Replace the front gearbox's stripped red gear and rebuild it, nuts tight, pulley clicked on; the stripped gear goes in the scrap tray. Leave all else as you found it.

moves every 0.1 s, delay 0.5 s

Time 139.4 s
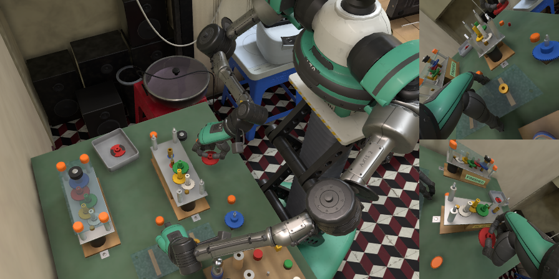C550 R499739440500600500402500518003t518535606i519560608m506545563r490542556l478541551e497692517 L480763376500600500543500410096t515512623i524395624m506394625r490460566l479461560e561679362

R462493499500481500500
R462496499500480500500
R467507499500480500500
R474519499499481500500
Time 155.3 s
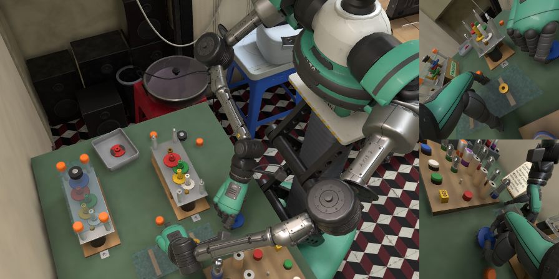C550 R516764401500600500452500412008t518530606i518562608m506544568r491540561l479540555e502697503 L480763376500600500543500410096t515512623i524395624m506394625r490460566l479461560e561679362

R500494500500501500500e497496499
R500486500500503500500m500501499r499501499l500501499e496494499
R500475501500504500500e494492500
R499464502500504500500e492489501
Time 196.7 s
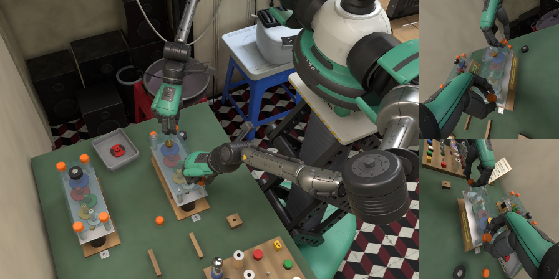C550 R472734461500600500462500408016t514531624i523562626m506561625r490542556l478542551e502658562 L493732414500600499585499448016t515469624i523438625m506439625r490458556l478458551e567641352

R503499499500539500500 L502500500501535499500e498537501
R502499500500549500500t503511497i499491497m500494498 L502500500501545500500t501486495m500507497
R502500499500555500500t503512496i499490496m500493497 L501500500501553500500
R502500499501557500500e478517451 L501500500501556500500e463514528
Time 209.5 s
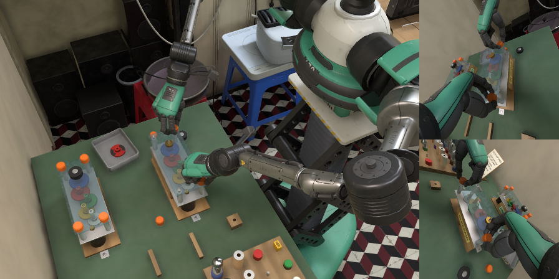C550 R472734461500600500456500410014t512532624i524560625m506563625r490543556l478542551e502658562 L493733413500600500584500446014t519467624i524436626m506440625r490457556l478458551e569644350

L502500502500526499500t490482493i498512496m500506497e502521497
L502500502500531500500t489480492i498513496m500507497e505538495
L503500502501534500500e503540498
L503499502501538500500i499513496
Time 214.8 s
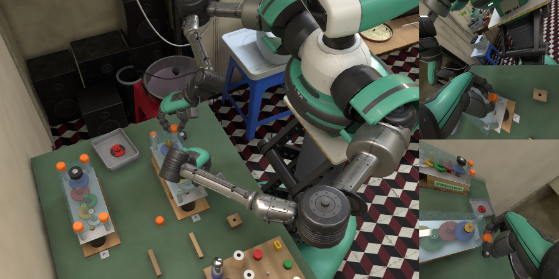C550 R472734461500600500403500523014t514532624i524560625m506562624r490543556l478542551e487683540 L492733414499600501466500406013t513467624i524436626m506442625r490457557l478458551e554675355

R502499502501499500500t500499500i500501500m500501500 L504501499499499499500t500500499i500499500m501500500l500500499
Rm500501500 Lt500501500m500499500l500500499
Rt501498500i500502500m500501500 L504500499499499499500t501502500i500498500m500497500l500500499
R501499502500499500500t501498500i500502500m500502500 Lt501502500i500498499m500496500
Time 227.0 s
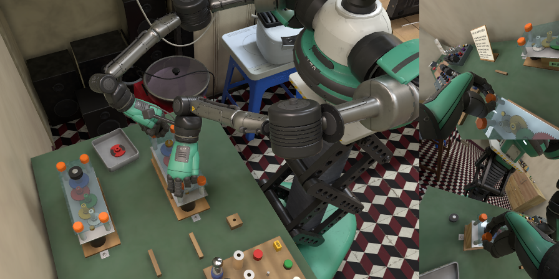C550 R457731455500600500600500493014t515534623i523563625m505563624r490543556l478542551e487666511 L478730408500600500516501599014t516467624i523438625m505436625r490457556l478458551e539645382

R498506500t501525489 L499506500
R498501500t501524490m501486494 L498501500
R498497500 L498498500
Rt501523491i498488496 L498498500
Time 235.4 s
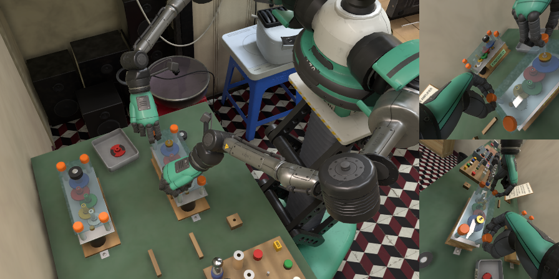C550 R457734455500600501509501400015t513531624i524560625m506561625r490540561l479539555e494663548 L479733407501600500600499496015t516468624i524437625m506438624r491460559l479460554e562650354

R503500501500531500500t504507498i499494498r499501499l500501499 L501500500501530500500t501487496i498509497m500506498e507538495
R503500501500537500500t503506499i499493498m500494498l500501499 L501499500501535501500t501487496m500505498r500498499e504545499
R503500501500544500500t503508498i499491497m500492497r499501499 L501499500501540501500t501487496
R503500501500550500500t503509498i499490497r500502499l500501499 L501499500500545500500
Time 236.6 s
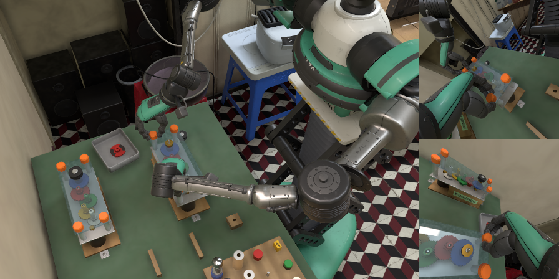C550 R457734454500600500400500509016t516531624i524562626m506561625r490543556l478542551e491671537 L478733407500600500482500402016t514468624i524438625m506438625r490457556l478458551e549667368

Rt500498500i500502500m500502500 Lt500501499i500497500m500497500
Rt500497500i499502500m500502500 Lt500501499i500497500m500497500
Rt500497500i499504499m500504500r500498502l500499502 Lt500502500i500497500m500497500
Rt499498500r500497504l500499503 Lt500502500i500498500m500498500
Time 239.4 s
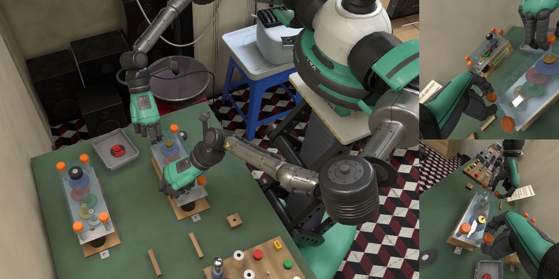C550 R458733455500600500546501411027t515526625i523568625m506568626r490540566l479539559e491667540 L479733407500600501592500539028t515475624i524432625m507432625r490460565l479461559e558655358

R500499500501477501500t500506500 L501500501499476499500
Ri500495500m500495500 L500500500499493499500t500496500i500506500m500504500
R500500501501500501500t500506498i500498499m500499499 Lt500496500m500504500
R500500500501510501500t501515495i499495498m500496497r500500497l500501498 L501499500500510500500t501495499i500503499m499502499r500500499
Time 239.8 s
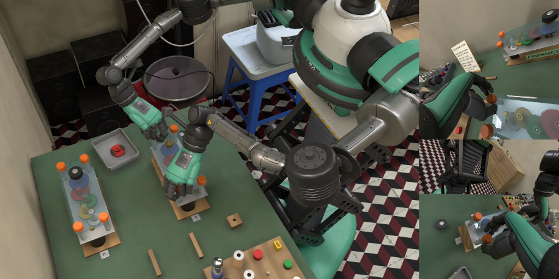C550 R458734454501600499596499472027t515526625i523568625m506568625r490540566l479539559e487668517 L478733407499600501536500593028t515475624i524432625m507432625r490460565l479461559e545661372

R500500500500530501500t502519493i499493497m500494496l501500497 L501500500501530500500t501486495i499507497m499506497r500500497l500500498
R501500501500548500500t503523492i499491497m499491496r500500497l501501497e502501550 L501500500500548500500t502479493i498510496m499509496e522484468
R502499502499556500500t503529488i498488496m499487495r500500497l501501497 L502499500500556500500t502479492r500500497l501500497
R502499501499557500500t504530487i498487495m499486494r500500497 L502499499500558500500t502475491i498512496m500510496r500500497e532482464
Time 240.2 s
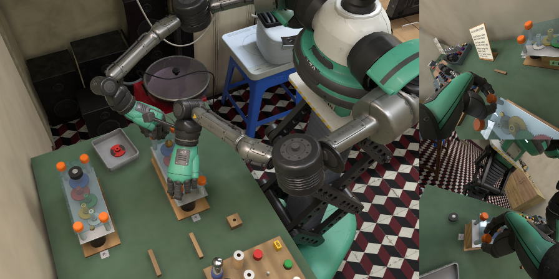C550 R458733454500600500600500492019t515529625i523562625m506563625r490540566l479539559e487667511 L478733407500600500516500599019t515471624i524437626m507437625r490460566l479461559e543663376

R502499501499556500500t504530487i498486495m500485494r500500497l500500498 L502500499501558500500t502473489i498514495m500512495l501499498
R502499501499553500500t505529488i498487495m500486494r500500497l500500498e515490546 L502499499501556501500r500500497l500500498e531486473
R503499501499549500500t504526489i498488496l500500498 L502500499501553500500t501475490m500511495l500500498
R503499501499544500500t505524491i498490497m499487495r500501497l500501498 L502500500501548500500t499477491i498515495m500509496r499500497l500500498
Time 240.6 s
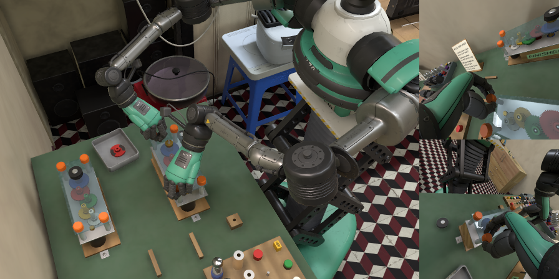C550 R457734455499600501579501439015t514532624i523561624m506563624r490540562l479540556e488667528 L478733407500600500567500574015t516468623i523439625m506438624r491460563l479461557e550658365

R502499501499537500500t505522492i499491497m499489495l500501498 L502500502501541500500t497480493i499516495m500505498l500499498e506484496
R503499501499533500500t505520493i499492497m500489496 L503501505501536500500t498483494i500516495m499502499r500499498l500499498e497478503
R503499501499531500500t504518494i499493497m500491496r499501499l500501499 L503500507501533499500t503488495i500515495r500499498e495488504
R503499501499529500500t503517495i498493498m500491497e504503506 L505500509501531499500t504507503i501507499m500494504r500500503l500501503e500509500
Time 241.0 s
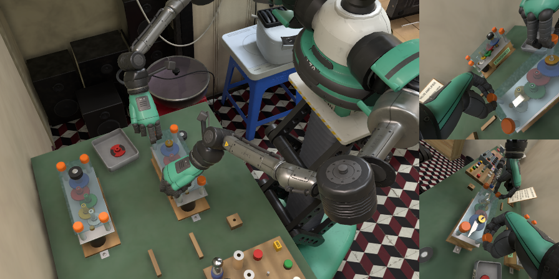C550 R457734455499600501516501401014t513532624i523560624m506563624r490540559l479540553e493664546 L479733406500600499600500505015t518467623i523434626m506441623r491460560l479460554e562652354

R504499501500530500500r500502499 L507499510501531499500t504511504i502508499r500501509l501502508e505531496
R504499501500536500500t503518494 L508499510502536499500t504511504i503508499l500501507e503542499
R503499501500542501500 L509500510502541498500t502505502i503510498r500499504e496539506
R503499501499548501500t504516495 L511500512502547498500t500499500i504512497r500499501l500500501e483530515
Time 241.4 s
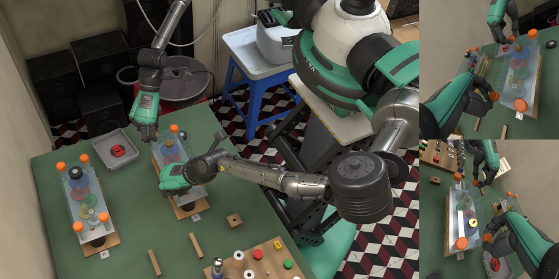C550 R457734455500600501467501405015t514532624i524561624m506563624r490541557l478541551e496661552 L477733404499600499589500455005t512459621i522433626m506444622r490459557l479459552e563646354

R503499501499553501500 L513500513501552497500i504513497
R503499501500556501500 L515500513502557496500t499498499i505513496
R503499502501558501500t503516495i499494498m500493497r499500500 L519500512501561495500i505512496
R502500501501558501500t501515495e487513450 L509500500500560499500i501509497e457504551
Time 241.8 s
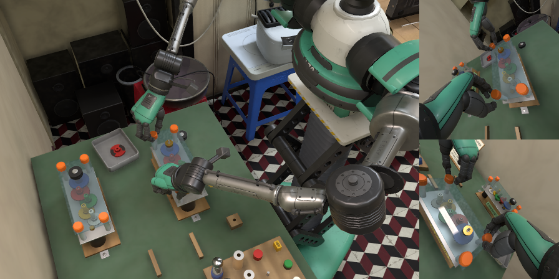C550 R457734454501600501426501432015t514532624i523561625m506563625r490543556l478542551e496664552 L475733403498600498560500420019t516470625i520433627m506439625r490460566l479461559e563659354

R501500499501554500500t499510497i499493498m500495498 L503500499501555499500t504501500i500506498m500497500e460498556
R501499500501534500500t499503499i499496499m500498499r501500500 L501499499501535499500t505504500i500498499m500492500
Rt500499500i500499500m500499500 L501499499500513499500t506505500i500497499m500491500
Rt500498500i500501500m500501500 L502499499499501499500t504504499i499496499m500495500
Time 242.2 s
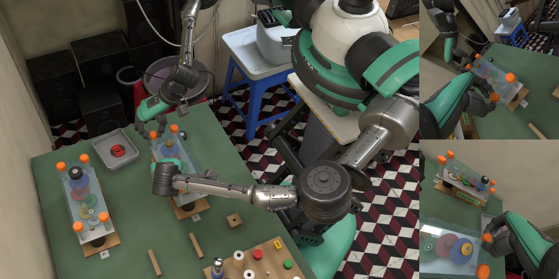C550 R458734455501600499400501503015t518533624i524563625m506562625r490543556l478542551e492671539 L477733407499600499490499401015t512469625i525439625m506439625r490460566l479461560e551666366

R502500500501496501500t500498500i500502500 L502499501499496500500t500501500i499496500
R501500500501480500500t500498500i499502500m500502500 L501499501499480500500i498495501m500501500
R500500500500463500500t500496500i499503500m500503500 L500500500500462500500t498499500
R501499501500450500500e507484544 L501500499500450500500i499498501e537499451
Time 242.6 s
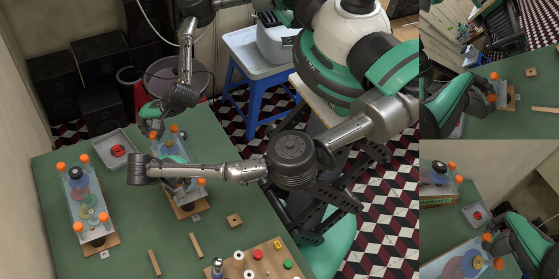C550 R458734454500600500414500551017t517531624i524563625m506563625r491543556l478542551e490674526 L478733407499600501442500419024t516474625i526438624m506432625r490460566l479461560e541666381

R502499501500444500500t499497500 L502500499500444500500
R502499501500442500500t499498500r500500501l500500501 L502500499500441500500e541490458
R501499501499443500500i500499500 L501500500501442500500e535480467
R500499500499452500500e509482524 L501500501501452500500
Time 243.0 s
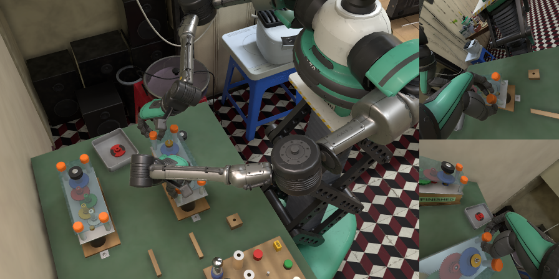C550 R458734454500600500404500527022t518529624i523566626m506566625r491543556l478542551e490672532 L478733407500600499465499406028t516475625i524433625m506431625r490460566l479461560e546666373

R499500500499462500500m500498499 L501500501501462501500
R500500500499467500500 L500501500500467501500
R500500501499469500500 L501501500500468500500e497469501
R500500501500470500500 L501501500500470499500
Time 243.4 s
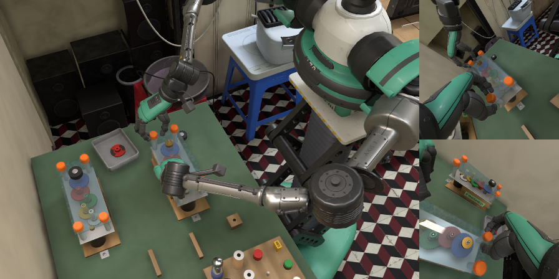C550 R459734455501600501414501450027t517526624i523568626m506568625r491543557l478542551e495665549 L479733406500600499543499410027t515474624i524432625m506432625r490460566l479461560e561661356

R499500500500471500500 L501501500500471500500
R499500500500471500500 L500501500500471500500e497498502
R499500500500470500500e495502491 L500501499500469500500
R500499499500464501500m500499500e494511486 L499500499500463500500
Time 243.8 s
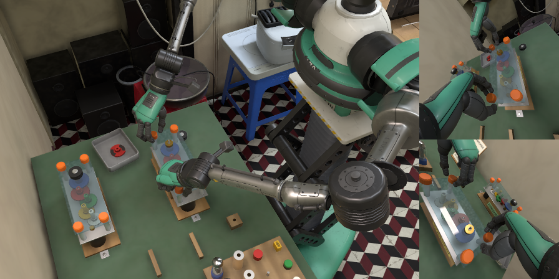C550 R458734455500600501449501414027t517526624i523567626m506568625r491543557l478542552e496661553 L479733407500600500582500442027t515474624i524433625m506432625r490460566l479461560e564650353

R500499499500458500500i501500499 L499500499500457500500i500498501
R500500500500452500500 L498500501499451500500
R498500500500446500500 L499500501499446499500t501500500i500499500e471513524
R499500499500442500500t499500500i500501500m500501500r499499502l500499501 L499500501499442499500i500501500
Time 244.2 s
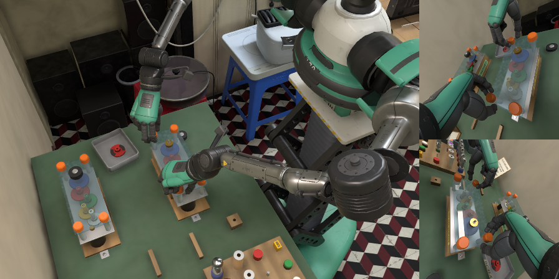C550 R458734455500600501488501401026t517526624i523567626m506567625r491543557l478542552e495661551 L479733407500600500598500479027t515474624i524433625m506432625r490460566l479461560e563647354

R499500498501441500500r500497504l501498505 L499500500499441500500e466514536
R500500499501444501500t499500500r500497504l500499503 L500500500499444499500
R500499499501448501500i500502501m501501501r500499506l501499505e496495446 L500500500500448499500i500502500m500501500
R500499500501463501500t499504501i500497501m501496501r499500505l501499504 L501500501500462499500t500496500i500507500m500505500
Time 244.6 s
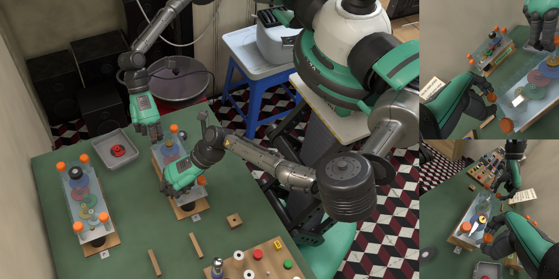C550 R458734455500600500552500415026t517526624i524567625m506566625r491543557l478542552e491667539 L479733407500600501590500545028t514474624i524431626m506432625r490460566l479461560e556653359

R499499500t499504500
Rt499499500i500494500m500494500r500500502 Lt500496500m500505500
Rt500505499i499498499m500498499 Lt500499500m500503500
Rt501516496i499494498m499494497r500501498l500500499 Lt501488497i499508498m500505498r500500499l500500499
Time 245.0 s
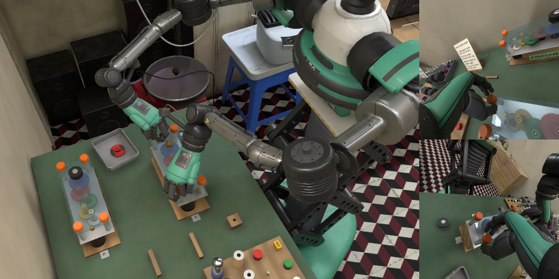C550 R458734454500600499597499477027t516526624i524568625m506567625r491540562l478540556e487667516 L478733407499600501532500595027t515474624i524433626m506432625r490460566l479461560e544660373

Rt503527491i498489496m499489495r500500497l500500497 Lt502477492i498514495m500510495r500500497l501500497
Rt503526491m499489495r500500497 Lt502473490i497516494m499511494
Rt503527490i498489496m500488495r500500497l501500497 Lt502477492i497514495m499509496r500500497l501499497
R501499500500505500500t503528488i498488495m500488494r500500497 L501499500500505500500t503479493r500500497l501500497
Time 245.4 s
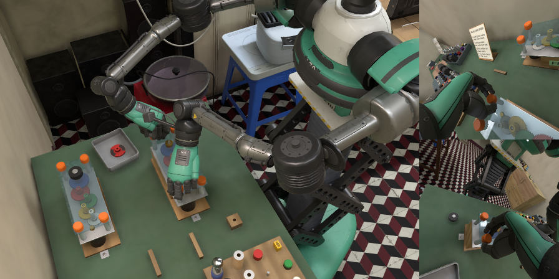C550 R458733454500600500600500491021t515527624i524563625m506562626r490540566l479539559e487667512 L478733407500600500517500599019t515471624i524437626m506438625r490460566l479461560e542661376

R501499500500524500500t503527489i499489496r500500497l501501498 L501500500500524500500t503481494m500507497l500500498
R502499501500545500500t502524491i499490497m499490495r500500497l500500498e501501546 L501500500500545500500t502483495i498512496m501506498r500500497l500500498e519484471
R502499501500556500500t501520493i499491497m500491496l500500498 L502500500500556500500t501485495i498511496m501505498l500500498
R502499501499558500500m500491496r500501497l500500498 L502500499500558500500t501487496i498510497r499499497l500499498e531483464
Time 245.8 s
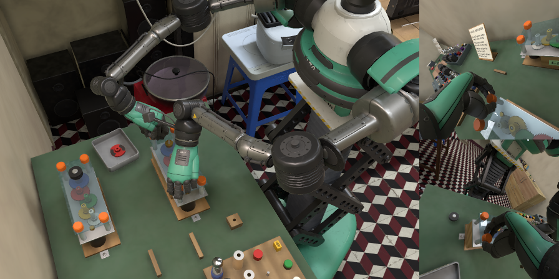C550 R457734454500600500600500491015t515531624i523561624m506561625r490540562l479539556e487667511 L478733407500600500517500599015t515469624i524439626m505440624r490460563l479461557e542661376

R502499501499556500500t502519494i498493498m500492497l500501498 L502500499500557500500t501488497i498509498m500504499l500499498
R502499501499554500500t502517494i498494498e514491549 L502500499500556500500t500489497i498509497e531487473
R502499501499550500500t503516495m500492497r499501499l500501499 L503501499501553500500t500490497r500499499l500499499
R502499501498545500500t503515495l500501499 L503501500501549500500t499491498i498510497m500502499r500499499e518485487
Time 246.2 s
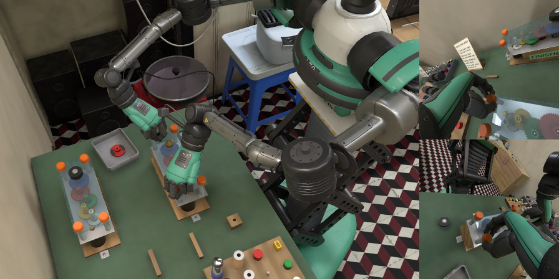C550 R457734455499600501582501443014t514532624i524561624m506561624r490540559l479540553e488667526 L478733407500600500564500577015t516469624i525439626m506440625r491460559l479461554e549656366

R503499501499538500500r499502499 L503501502501542500500t499492498i499511497m500502499r500499499l500499499
R503499501499533500500 L503501504501536499500r500499499
R503499501499530500500t502518494i499492497m500491496 L504501506501532499500t499499500i500507498m500497501r500502509l501502508
R503499501499528500500 L505501507501530499500i501508497r500502510e498505501
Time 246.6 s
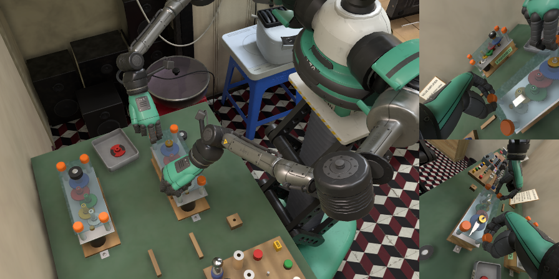C550 R457734455499600502520502402015t514532624i523562625m506562625r490541557l479541551e493664546 L478733406500600499600500509017t517469624i524435627m506440625r490459557l479459552e561651355

R503499501499528500500t503520493i499491497m499490495e504506504 L506501508501530499500t499500501i502509497m500498501e504524496
R504499501500532500500t503521493 L507500509502533499500i503511497r500500502e506543496
R504499501500539500500i498490497m499489495 L509500510502538498500i503513496e502547501
R503499501500546501500 L511500511502544498500i503514496e491538510
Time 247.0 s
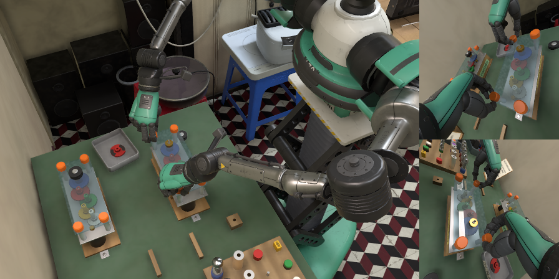C550 R457734455500600501471501404015t514532624i523562625m506562625r490543556l478541551e496661552 L477733404499600499591500458016t516468624i522432627m506441624r490459558l479459553e563645354

R503499502499551501500 L512500512502550497500i503515496e478526520
R503499502500555501500 L515500513502556496500i504516495e468517530
R502499502500558501500m500490496 L518500512501560496500i504516495e461512539
R502500501501559501500e487515451 L511500502500560499500i501512496e457506547
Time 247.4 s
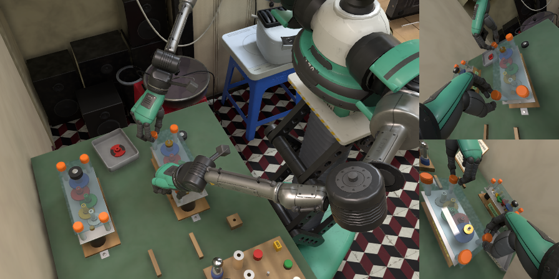C550 R457734454501600501431502427015t514532624i524562624m505562624r490543556l478541551e497664553 L475733403498600498565500424017t515468625i521432627m506439625r490460566l479461559e564658353

R501500500501558501500t500516494m500491496 L504500499501559498500t505498499m500499500e457502558
R501500500501543500500t499507497i499494498m500495498 L501500499500544498500t506503499i499503498m500493500
R501500501501521500500t499500500i500499500m500499500 Lt506505499i499499499m500491500
R502499501501505500500t500499500i500501500m500501500 Lt505505499i499499499m500491500
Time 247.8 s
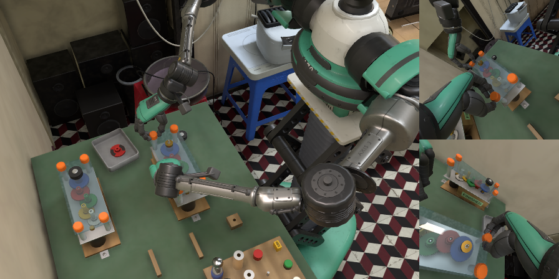C550 R458734455501600499400501494014t517533624i523563625m505562625r490543556l478541551e492670541 L477733407498600499498499400015t511469625i526438625m506439625r490460566l479461559e552665364

R502499500501499500500t500499500i500502500m500502500 Lt501503500i499498500m500494501
R501500500501487500500t499499500i500502500m500503500e500493510 L501499499500487499500t499500501i499498500
R501500500500469500500t499497500i500503500m500503500 L501500500500469499500t498499501i498496501m500501501
R501500501500454500500m500503500 L501500500500454500500i498496501m500502500
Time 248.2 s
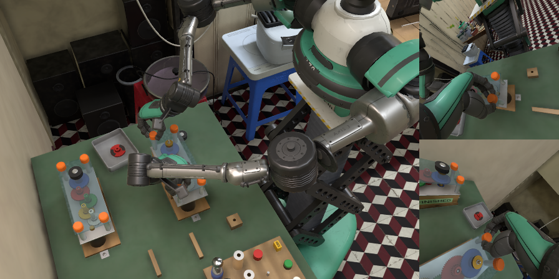C550 R458734454500600499414500551016t517531624i523563625m505562625r490543556l478541551e490675526 L478733407499600500442500418021t516473624i526439624m506434625r490460566l479461559e540666381

R502500501500446500500t500497500i500501500m500503500e509484546 L502500500500446500500i499496501m500503500e542498449
R502499501500443500500i500499500m500501500 L502500499500442500500
R501500501500441500500 L501500500500441500500m500502500e539484462
R500499501499448501500m500499500 L501501500500447500500e530476473
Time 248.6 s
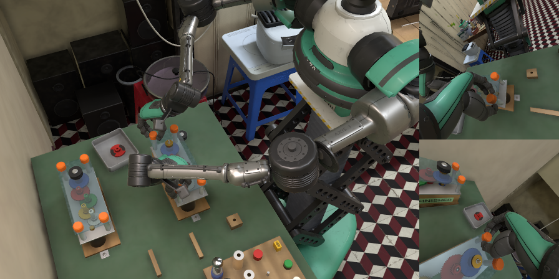C550 R458734454500600500406500533021t517530624i524567625m505565625r490543556l478541551e490672530 L478733407500600500459500409028t516475625i525436624m506429625r490460566l479461559e544666375

R500499501499458500500i499499500e506484516 L501501500501458501500
R500500500499465500500 L501501500501465501500
R500500499499468500500m500498499 L501501500500468500500
R500500500500470500500 L501501500500469500500e496470502
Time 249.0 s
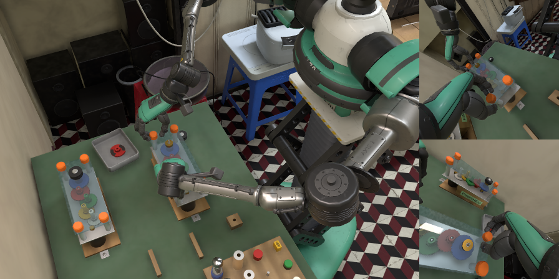C550 R458734455501600501410501456025t517528624i524568625m505568625r490543556l478541551e495666548 L479733406500600499536499407027t515474625i524432625m506432625r490460566l479461559e560663357

R499500500500471500500t500501500i500499499 L500501500500470500500
R499500500500471500500 L500501500500471499500i500499501m500499501
R499500500500470500500 L500501500500470499500
R500500500500465500500i500501500 L500501500499465500500
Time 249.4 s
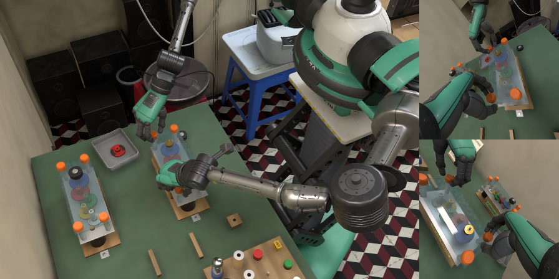C550 R458734455500600501446500416025t517527624i523567625m505567625r490543556l478541551e496661553 L479733406500600500579500439027t515474625i524432625m506433625r490460566l479461559e565653352

R500499499500459500500e494518481 L499501499499458500500e489513507
R500499499500453500500 L498501500500453500500
R499500500500448500500 L498501501500447500500m500500499e473514522
R498500500500444500500t499498500m501501500r500499502l500499501 L499501501499443499500t502500499
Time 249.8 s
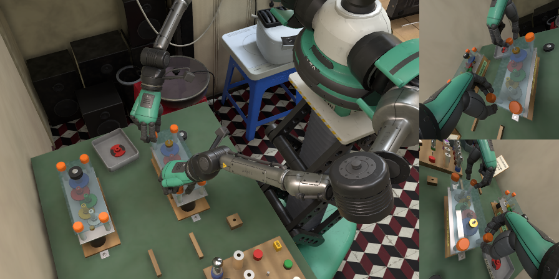C550 R458734455500600501484501401023t517528624i523566625m505567625r490543556l478541551e495661551 L479733407500600501597500476027t515474625i524433626m506432626r490460566l479461559e564649353

R498500499500441500500i501501501m501502501r500498506l500498505 L499501501499441499500e465514535
R499500499501442501500t498498501r500499504l500499504 L500501501499443499500
R499500499501447501500t499499500r500499503l501499503e493493444 L500500501499446499500
R500500499502458501500t499504500i500496500m500496500r500499506l501499505 L501500501499457499500t500497500i500506499m500504500
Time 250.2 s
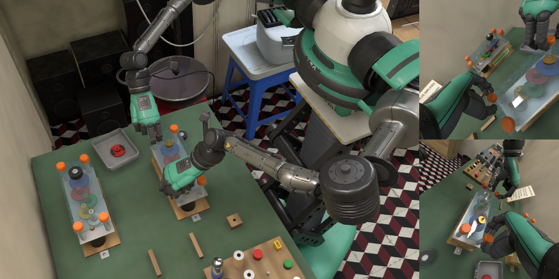C550 R458734455500600500547500412023t517528624i523567625m505566624r490543556l478541551e491667540 L479733407500600501592500539028t514475625i524432626m506432626r490460566l479461559e558654358

R499500500502477501500t499506500i500495500m500495500 L501500501499477499500i500507499
R500500501501493501500t499500500i500499500m500495500 L501500501500493499500m500504501
R500500501t499503499i500499499m500500499r500500501 L501500500500500499500t500497500i500503500m500504500
R500500500500510501500t501513496i499495498m500497498r500500498l500501499 L501500500500509500500
